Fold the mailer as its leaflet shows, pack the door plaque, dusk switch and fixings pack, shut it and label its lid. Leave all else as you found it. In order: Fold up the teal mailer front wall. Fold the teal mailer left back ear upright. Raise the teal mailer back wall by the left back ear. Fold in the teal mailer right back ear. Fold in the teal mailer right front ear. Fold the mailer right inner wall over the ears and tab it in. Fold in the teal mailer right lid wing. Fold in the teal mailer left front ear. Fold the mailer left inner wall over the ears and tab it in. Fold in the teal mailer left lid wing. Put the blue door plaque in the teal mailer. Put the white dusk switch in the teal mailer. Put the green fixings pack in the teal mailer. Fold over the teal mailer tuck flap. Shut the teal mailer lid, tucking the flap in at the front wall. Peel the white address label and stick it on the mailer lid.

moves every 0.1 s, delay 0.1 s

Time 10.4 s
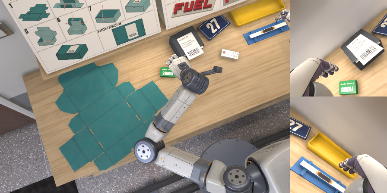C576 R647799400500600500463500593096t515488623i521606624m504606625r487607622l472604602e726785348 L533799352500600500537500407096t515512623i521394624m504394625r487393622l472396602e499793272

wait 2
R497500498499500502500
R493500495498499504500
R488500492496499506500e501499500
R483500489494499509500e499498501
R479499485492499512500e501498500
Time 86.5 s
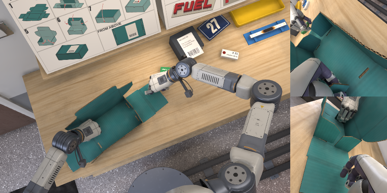C576 R508829339490599497405490471024t516520606i517574608m506544575r490540566l479539559e598752313 L436829291481598509414488450000t515461624i517449625m505451623r488454620l479454607e390765205

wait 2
R498508502
R497514502
R497515502
R498513502
hold
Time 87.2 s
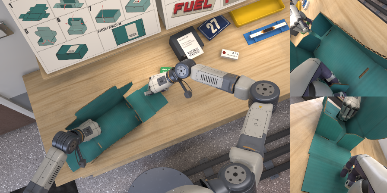C576 R507832339490599497405490471024t516520606i517574608m506544575r490540566l479539559e597754313 L436829291481598509414488450000t515461624i517449625m505451623r488454620l479454607e390765205

R498504502
R497503501
R495503500
R494503499
R493503498t500500501
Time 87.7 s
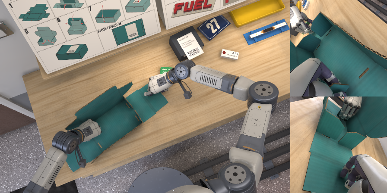C576 R507834339490599497405490471024t516519606i517574608m506544575r490540566l479539559e597754313 L436829291481598509414488450000t515461624i517449625m505451623r488454620l479454607e390765205

R493503498
R492503498
Rt501501500
R493503498498500501500
R495501498497500506500t502503499
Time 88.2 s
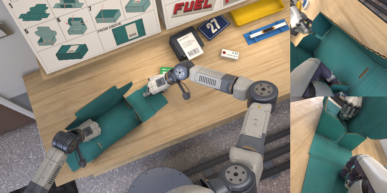C576 R506833338490600498405490471027t515517607i517574608m506544575r490540566l479539559e596754313 L436829291481598509414488450000t515461624i517449625m505451623r488454620l479454607e390765205

R496499499496500511500
R497497499495500514500
R496496500494500515500t503505498
R496495500494500515500
R496495500495500516500t503506497
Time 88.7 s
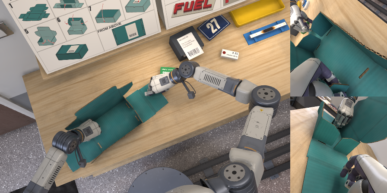C576 R506831338474596492408473472027t516517608i517574608m506544575r490540566l479539559e599759309 L436829291481598509414488450000t515461624i517449625m505451623r488454620l479454607e390765205

R496495499495500516500t503506497
R496495499495500516500
R495494499494499515500t502505498
R495494499494500515500e496521487
R495494499494500515500e494524485
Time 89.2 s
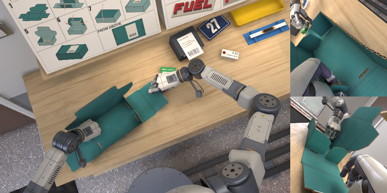C576 R507827338450585485419448474023t517521605i517574608m506544575r490540566l479539559e601766304 L436829291481598509414488450000t515462624i517449625m505451623r488454620l479454607e390765205

R495494498495500516500t501502500e492525484 L496518498
R495491498495500516500t501501500e492523486
R494488498495500516500t502500501e492521486
R493485498495500513500t502499501e493517488
R492483497496500510500t501498501e495514488
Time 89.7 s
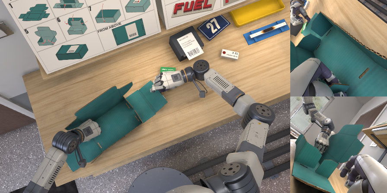C576 R506821337430568478435427479021t517522605i517574608m506544575r490540566l479539559e598776297 L436829291481598509414488450000t515462624i517449625m505451623r488454620l479454607e390765205

R490483495t501498502e500510489
R488483494t500498502e502508491
R487483494e502506492
R485483494500500499500t500499501
R483482494500500497500t499499500
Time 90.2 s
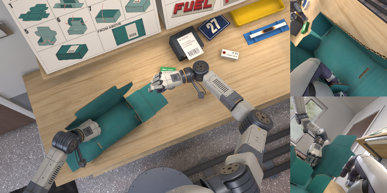C576 R502812334424561476442421481024t518520607i517574608m506544575r490540566l479539559e598780293 L436829291481598509414488450000t515461624i517449625m505451623r488454620l479454607e390765205

R480480493501500494500
R477483490502500490500t499500500
R475488488504500487500t499500500
R475493487504500485500
R476495488504500485500
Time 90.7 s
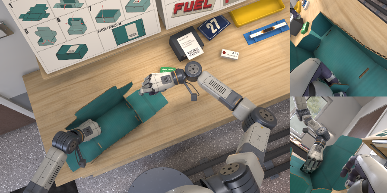C576 R493803329433571479432430479025t517519607i517574608m506544575r490540566l479539559e600776295 L436829291481598509414488450000t515461624i517449625m505451623r488454620l479454607e390765205

R477497488505500484500
R479500490505500485500e495482519
R494506500e499489510
R511513512500500499500e505499498
R522516519498500504500e509505490
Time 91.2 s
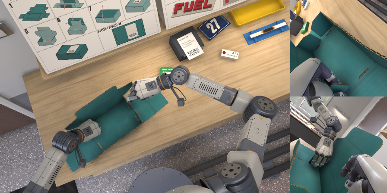C576 R485802323452586485418449474025t516519607i517574608m506544575r490540566l479539559e599768303 L436829291481598509414488450000t515461624i517449625m505451623r488454620l479454607e390765205

R523516520498500506500
R523513521498500506500
R523510521498500505500
R523505522498500505500
R524501521498500504500
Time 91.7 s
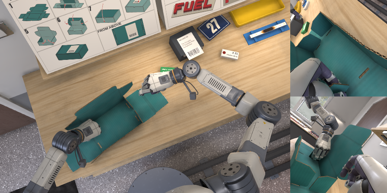C576 R497808332444581483422442476025t516519607i517574608m506544575r490540566l479539559e602771299 L436829291481598509414488450000t515461624i517449625m505451623r488454620l479454607e390765205

R526498514498502503500
R527495507499503502500e521489492
R528495502499503502500
R526494502499503502500
R516497502
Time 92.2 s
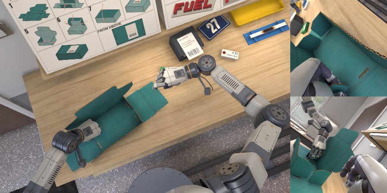C576 R511806337439577483426437479025t516519607i517574608m506544575r490540566l479539559e610768295 L436829291481598509414488450000t515461624i517449625m505451623r488454620l479454607e390765205

hold
hold
hold
R494509503501500493500
R490515504503499486500
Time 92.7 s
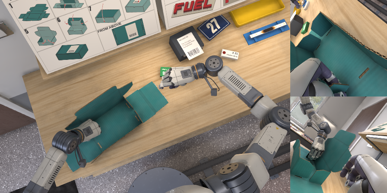C576 R516805336438577484426436481025t516519607i517574608m506544575r490540566l479539559e613767293 L436829291481598509414488450000t515461624i517449625m505451623r488454620l479454607e390765205

R488517504505499483500
R488517505505499483500
R488517504504499483500
R487517504504498483500
R487518504505499482500
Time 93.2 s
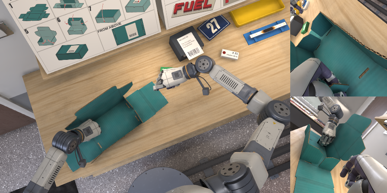C576 R512812337460591489412458475025t516519607i517574608m506544575r490540566l479539559e609764299 L436829291481598509414488450000t515461624i517449625m505451623r488454620l479454607e390765205

R488518505505499482500e485494516
R489519504505499484500e484496515
R490520504504499487500
R493525503502499491500
R496528503
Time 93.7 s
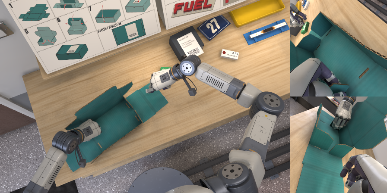C576 R508822338487599496405486471025t516519607i517574608m506544575r490540566l479539559e602762306 L436829291481598509414488450000t515461624i517449625m505451623r488454620l479454607e390765205

R498521502
hold
hold
hold
R498502503
R498503503
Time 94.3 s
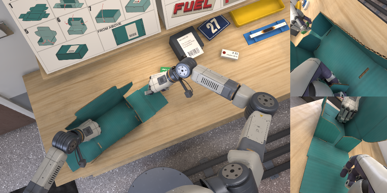C576 R508829339490599497405490471025t516519607i517574608m506544575r490540566l479539559e599765306 L436829291481598509414488450000t515461624i517449625m505451623r488454620l479454607e390765205

R498508502
R498514502
R498516502
R497513502
hold
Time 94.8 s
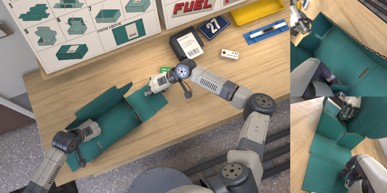C576 R508833339490599497405490471025t516519607i517574608m506544575r490540566l479539559e598767305 L436829291481598509414488450000t515461624i517449625m505451623r488454620l479454607e390765205

R498504502
R497504501
R495504499
R493504498
R493504498
R492504498
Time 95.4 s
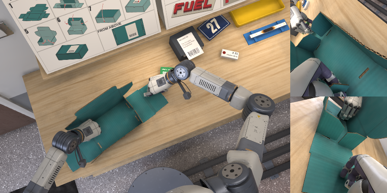C576 R507834338490600497405490471025t516519606i517574608m506544575r490540566l479539559e597768305 L436829291481598509414488450000t515461624i517449625m505451623r488454620l479454607e390765205

R492504497
R492504497
R493504497499500501500t501503499
R494502498497500506500
R495499498495500512500t502504499
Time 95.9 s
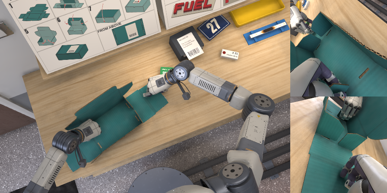C576 R506833338491600497405490471027t515517607i517574608m506544575r490540566l479539559e597768305 L436829291481598509414488450000t515462624i517449625m505451623r488454620l479454607e390765205

R495497499495500515500t503505498
R495495499495500515500
R495495499495500515500
R495494499494500516500t504506497
R495495499494500516500t503506497e500510491
